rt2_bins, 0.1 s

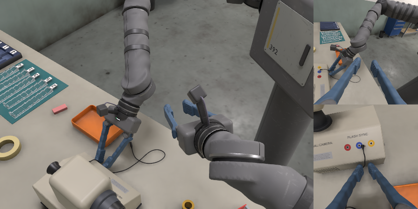R 641 -22 33, 59 36 -72, 52 -85 0, 14. L 453 71 275, -1 -91 -42, -100 1 0, 30. Camera 662 504 781, -24 -66 -71, -94 35 -1

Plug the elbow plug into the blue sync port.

0 128 128 128 128 128 128 241 128 128 128 128 128 128 193
